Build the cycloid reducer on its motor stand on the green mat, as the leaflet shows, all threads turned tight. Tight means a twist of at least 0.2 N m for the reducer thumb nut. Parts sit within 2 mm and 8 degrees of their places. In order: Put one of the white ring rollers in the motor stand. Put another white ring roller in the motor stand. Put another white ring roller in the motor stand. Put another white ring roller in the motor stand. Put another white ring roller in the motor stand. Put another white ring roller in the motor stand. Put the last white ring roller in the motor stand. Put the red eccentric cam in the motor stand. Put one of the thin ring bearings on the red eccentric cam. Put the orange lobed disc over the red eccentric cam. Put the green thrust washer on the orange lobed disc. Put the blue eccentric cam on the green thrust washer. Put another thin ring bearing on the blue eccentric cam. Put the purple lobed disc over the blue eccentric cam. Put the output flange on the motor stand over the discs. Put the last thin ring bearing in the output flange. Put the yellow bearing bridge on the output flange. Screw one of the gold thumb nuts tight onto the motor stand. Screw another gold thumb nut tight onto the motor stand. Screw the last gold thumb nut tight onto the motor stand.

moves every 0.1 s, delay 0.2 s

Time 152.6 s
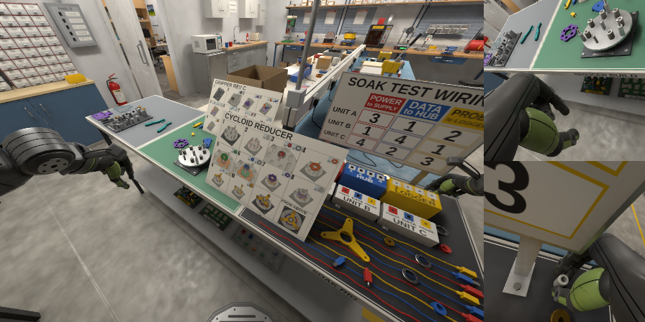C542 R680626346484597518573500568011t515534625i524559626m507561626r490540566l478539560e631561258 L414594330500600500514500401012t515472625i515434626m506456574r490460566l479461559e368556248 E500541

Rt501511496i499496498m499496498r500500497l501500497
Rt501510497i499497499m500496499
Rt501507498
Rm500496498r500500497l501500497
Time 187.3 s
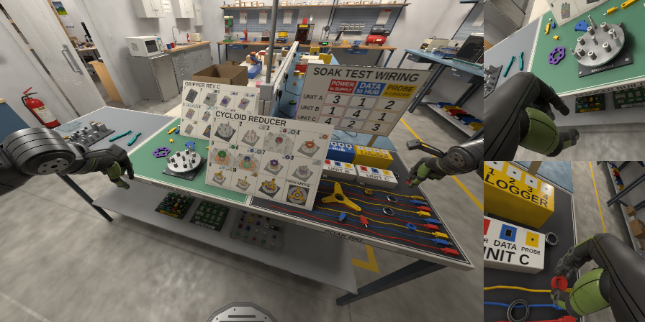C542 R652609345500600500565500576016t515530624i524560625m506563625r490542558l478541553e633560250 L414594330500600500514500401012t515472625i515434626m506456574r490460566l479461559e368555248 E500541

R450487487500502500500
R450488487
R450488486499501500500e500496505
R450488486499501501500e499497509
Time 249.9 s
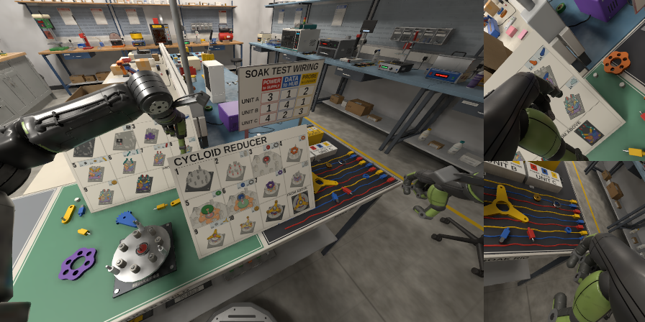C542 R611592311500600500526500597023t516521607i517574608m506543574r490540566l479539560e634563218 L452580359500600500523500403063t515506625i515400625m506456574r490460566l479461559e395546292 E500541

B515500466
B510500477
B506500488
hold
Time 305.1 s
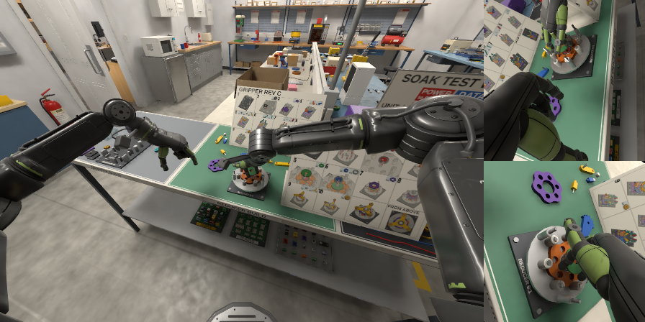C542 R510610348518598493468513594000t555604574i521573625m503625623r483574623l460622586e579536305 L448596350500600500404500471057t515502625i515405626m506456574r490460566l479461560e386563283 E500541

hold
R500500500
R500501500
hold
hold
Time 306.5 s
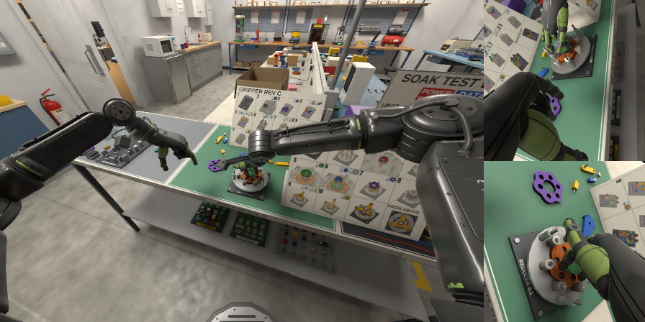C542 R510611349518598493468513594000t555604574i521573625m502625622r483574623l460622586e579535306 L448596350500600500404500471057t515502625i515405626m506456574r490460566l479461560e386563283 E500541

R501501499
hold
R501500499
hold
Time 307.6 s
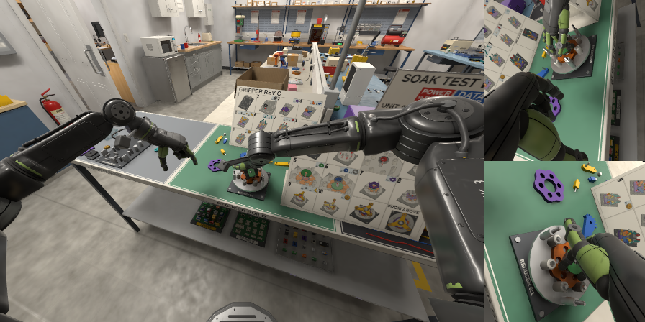C542 R510613349518598493468513594000t555604574i521573625m502625622r483574623l460622586e579536306 L448596350500600500404500471057t515502625i515405626m506456574r490460566l479461560e386563283 E500541

R501501499
hold
hold
hold
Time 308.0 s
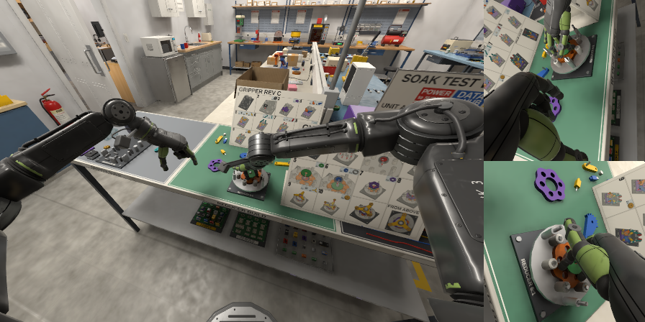C542 R510614349518598493468513594000t555604574i521573625m502625622r483574623l460622586e579537306 L448596350500600500404500471057t515502625i515405626m506456574r490460566l479461560e386563283 E500541

Ri501500501m500505497r502500499
Ri501498500
Ri501497500m500505497
Rm501504498r502499499
Ri500499500
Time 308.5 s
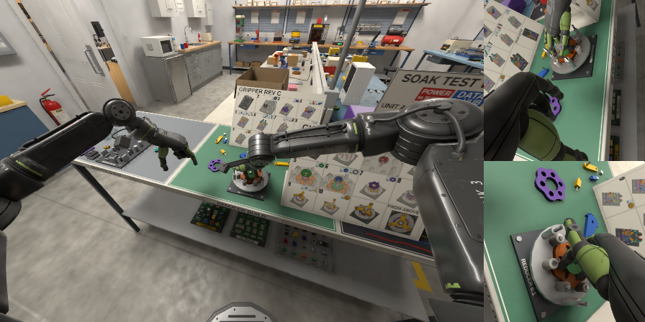C542 R510614349518598493468513594000t555604574i521573626m502628620r484574622l460622586e579537306 L448596350500600500404500471057t515502625i515405626m506456574r490460566l479461560e386563283 E500541

Ri499500500m501503499r502499500
Rm501502499
Rr501500500
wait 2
Li500499500
Lt500503500i500497500
Lt500506499i500493499
Lt500508499i500492498
Lt500507498i500493498
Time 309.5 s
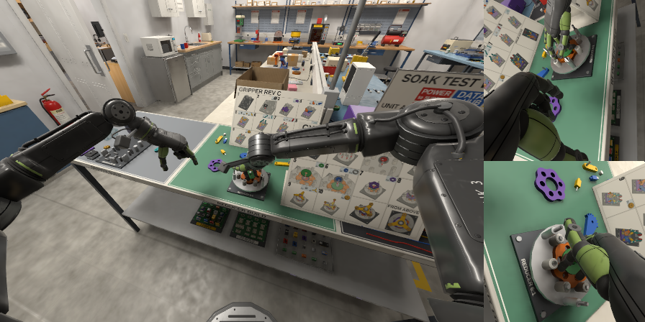C542 R510614349518598493468513594000t555604574i521571625m504633618r487573621l460622586e579537306 L448596350500600500404500471060t515504625i515402626m506456574r490460566l479461560e386563283 E500541

Lt500505499i500496499
hold
hold
hold
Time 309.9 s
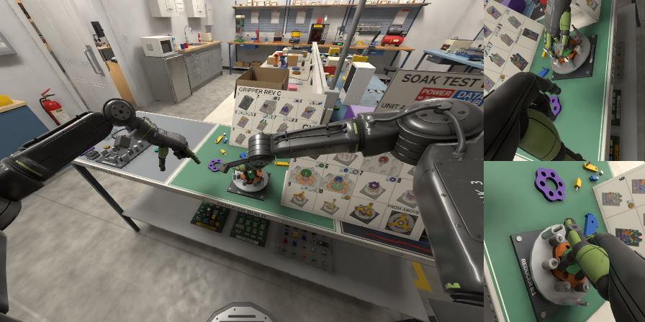C542 R510614349518598493468513594000t555604574i521571625m504633618r487573621l460622586e579537306 L448596350500600500404500471073t515512623i515394623m506456574r490460566l479461560e386563283 E500541

R501486498 L508499496500496500500t500488502i500512502
R500473495 L515500493500491500500
R495470480e500481494 L522501489500487500500t500487501i500512501
R493474464e500479493 L526501487500484500500t500491497i500511492
R506475461501503501500e511482489 L528501487501483500500t500491492i500511489
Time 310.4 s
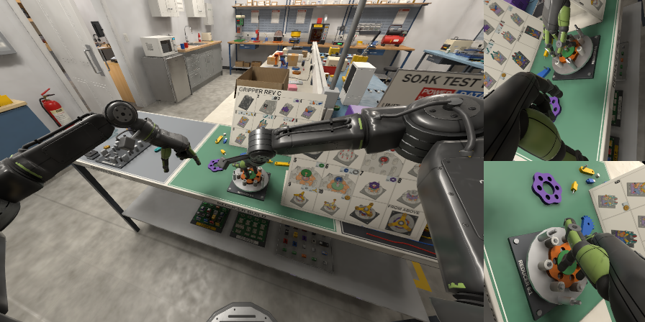C542 R510608348518598493468512594000t555604574i521571625m504633618r487573621l460622586e579534305 L451596348500600500406500465059t515504625i515404626m506456574r490460566l479461560e386562283 E500541

R524475468501506502500e527484483 L529501487501482500500t500489485i501512483
R539474481500507503500e538487477 L531501488500482500500t501490485i501510488
R547472492500508503500 L531501488500482499500t501488489i501509493
R549472497501508502500 L529502488500483499500t500498498i500500499
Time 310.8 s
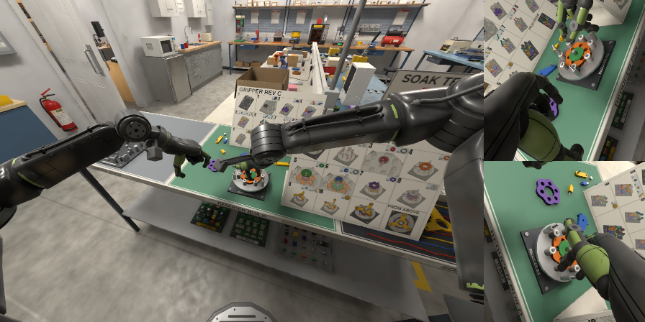C542 R513598334517598494471511595000t555604574i521571625m504633618r487573621l460622586e586526300 L463598344500600500418500442038t515491618i515419614m506456574r490460566l479461560e386561283 E500541

R547471498501507502500 L528502487500483500500t500496498i500503499m500500498r500499498l500500498
R546471497501508502500 L528502487500482500500t500497499i500502500m500500499r499500500l500501500
R546471497501508502500e535502464 L528502487500482500500t501496498i501504499l500500499
R547471498502508502500e532504463 L528502487500482500500i500501500m500500501r500500501l500500501
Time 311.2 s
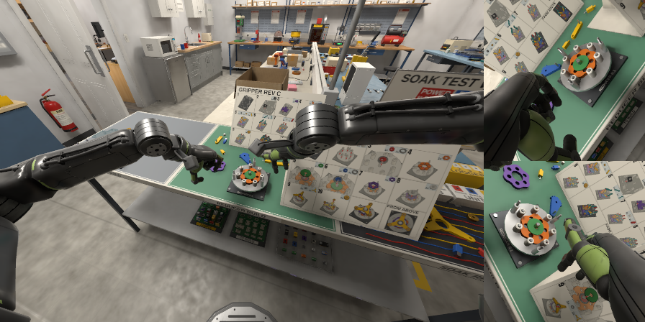C542 R532585332511599494482508598000t555604574i521571625m504633618r487573621l460622586e604524287 L475599339500600500436500423027t516483609i516425608m506456574r490460566l479461559e390561289 E500541

R547471498502508502500e528508466 L528502487500482500500t500499499i500502499
R547471498501508502500e525510468 L528502487500482500500t500499500i500500501
R547471498501507502500e521512470 L528502487500483500500i500503500
R545471498502507502500e518512472 L526502487500483499500i500499500
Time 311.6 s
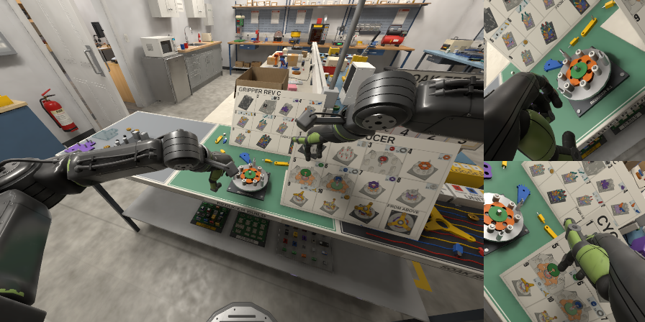C542 R552573331506600496494505600000t555604574i521571625m504633618r487573621l460622586e618526271 L487600334500600500460500409022t517479606i517428607m506456574r490460566l479461559e402561298 E500541

R544471497502508502500e514511475 L524501488500484499500i500499500
R542473497502507501500 L520501490500487500500
R538476498502506501500 L514501492499490500500
R529480498501505501500 L507500496
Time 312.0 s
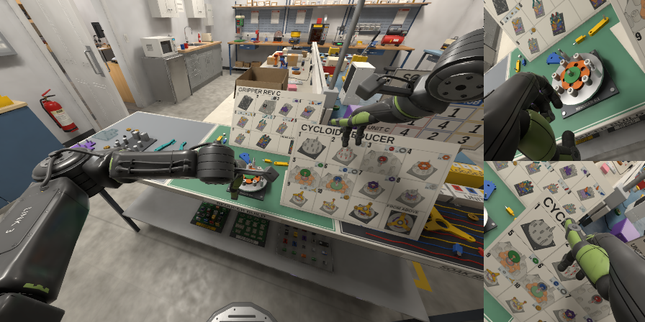C542 R573560330502600498505502600000t555604574i521571625m504633618r487573621l460622586e626531258 L499601329500600501484501401021t516478607i517429607m506456574r490460566l479461559e418561307 E500541

R519485498501504500500 L501500498500499500500
R508492499
L498499499
R499499499
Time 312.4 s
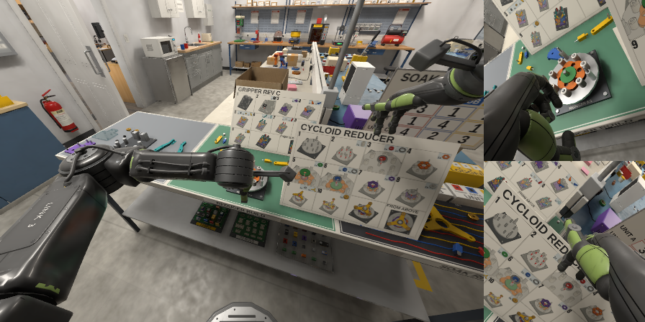C542 R586552330500600500513500599000t555604574i521571625m504633618r487573621l460622586e629535253 L503602327500600500493500400021t516478607i517428608m506456574r490460566l479461559e425561309 E500541

hold
hold
hold
R497499499
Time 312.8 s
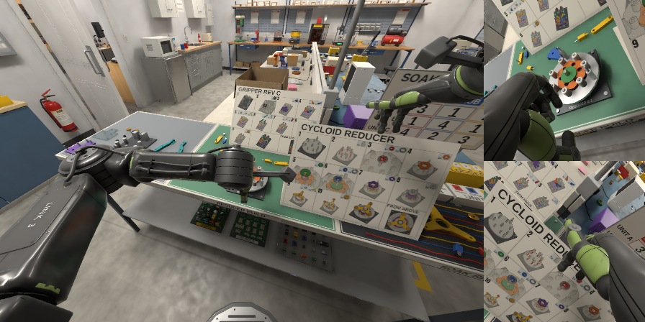C542 R587552330500600500513500599000t555604574i521571625m504633618r487573621l460622586e629535252 L503602327500600500493500400021t516478607i517428608m506456574r490460566l479461559e425561309 E500541

R496498499
hold
hold
hold
hold
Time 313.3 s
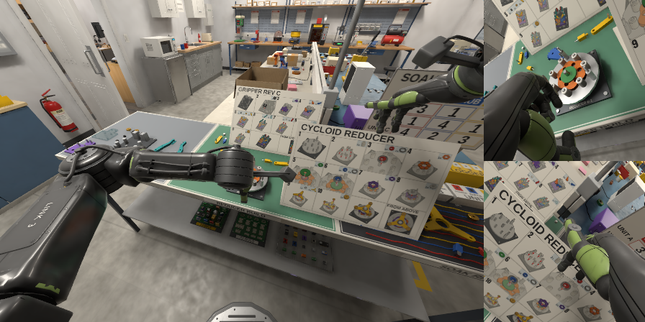C542 R587551330500600500513500599000t555604574i521571625m504633618r487573621l460622586e629534253 L503602327500600500493500400021t516478607i517428608m506456574r490460566l479461559e425561309 E500541

B499496500
B498491499
B498486497
B497482496
B496477496
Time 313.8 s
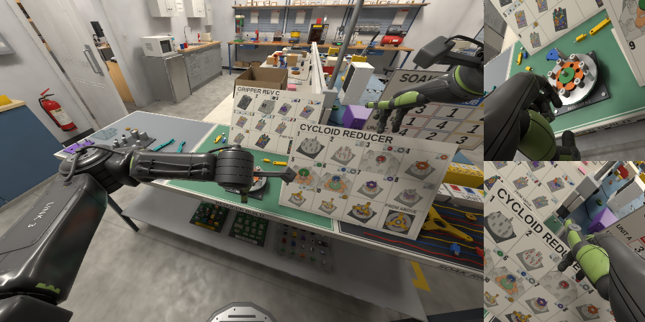C542 R587551330500600500513500599000t555604574i521571625m504633618r487573621l460622586e629534253 L503602327500600500493500400021t516478607i517428608m506456574r490460566l479461559e425561309 E500541

B495472496
B494468495
B493464494
B492460493
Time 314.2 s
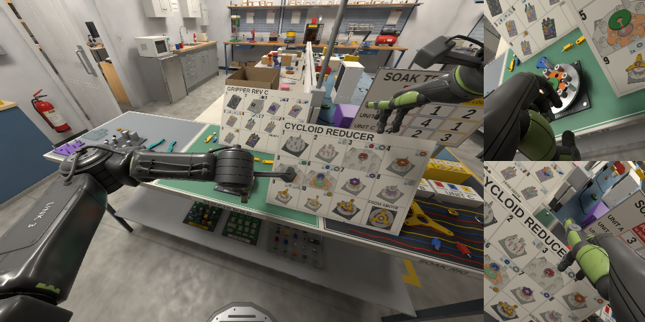C542 R587551330500600500513500599000t555604574i521571625m504633618r487573621l460622586e628534253 L503602327500600500493500400021t516478607i517428608m506456574r490460566l479461559e424561309 E500541

B491457492
B491453491
B491449491
L500499499 B490447491
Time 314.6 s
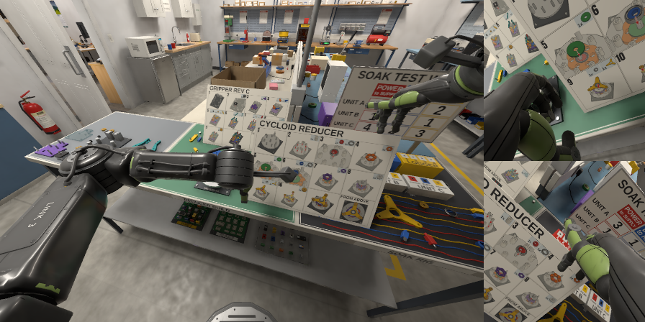C542 R587551330500600500513500599000t555604574i521571625m504633618r487573621l460622586e627534253 L503602327500600500493500400021t516478607i517428608m506456574r490460566l479461559e423561309 E500541

B489444491
R499499498 B489442490
B489441490
B488439489
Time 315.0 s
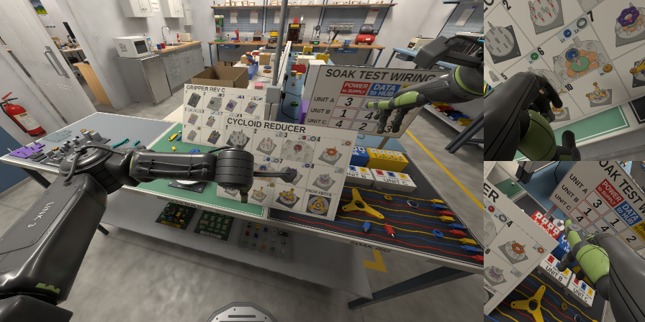C542 R587551330500600500513500599000t555604574i521571625m504633618r487573621l460622586e626534253 L503602327500600500493500400021t516478607i517428608m506456574r490460566l479461559e422561309 E500541

B488438489
B488438489
B488437489
B488438489
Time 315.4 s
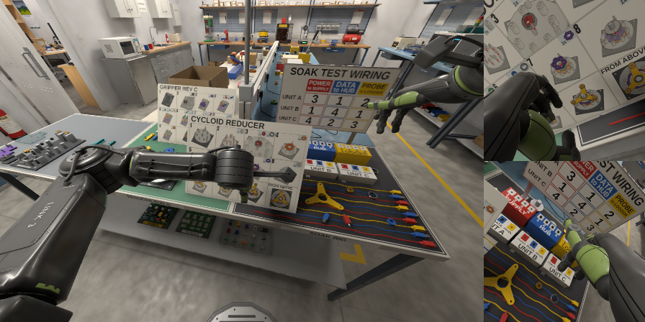C542 R587552330500600500513500599000t555604574i521571625m504633618r487573621l460622586e625534254 L503602327500600500493500400021t516478607i517428608m506456574r490460566l479461559e421561309 E500541

B488439489
B488439490
B489441490
B489443490
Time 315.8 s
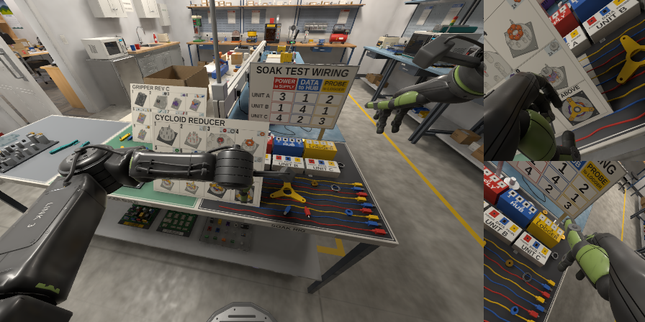C542 R586552330500600500513500599000t555604574i521571625m504633618r487573621l460622586e625534254 L503602327500600500493500400021t516478607i517428608m506456574r490460566l479461559e421561309 E500541

B489444490
B490447491
B491450492
B491453492
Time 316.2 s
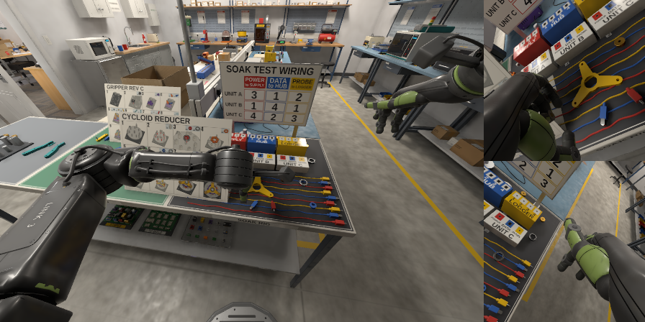C542 R586552330500600500513500599000t555604574i521571625m504633618r487573621l460622586e626534254 L502602327500600500493500400021t516478607i517428608m506456574r490460566l479461559e421561309 E500541

B492457492
B492460493
B493464494
B494468495
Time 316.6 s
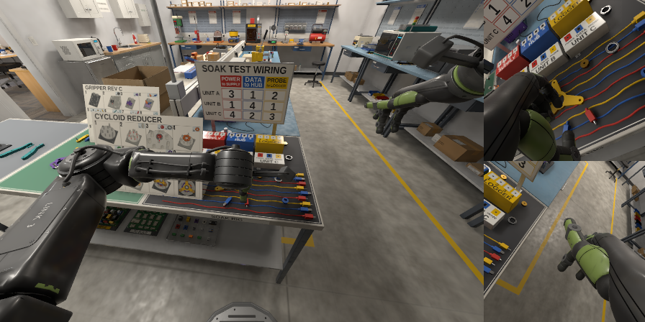C542 R586552330500600500513500599000t555604574i521571625m504633618r487573621l460622586e626534254 L502602327500600500493500400021t516478607i517428608m506456574r490460566l479461559e421561309 E500541

B495473495
B496478496
B497482497
B497487498
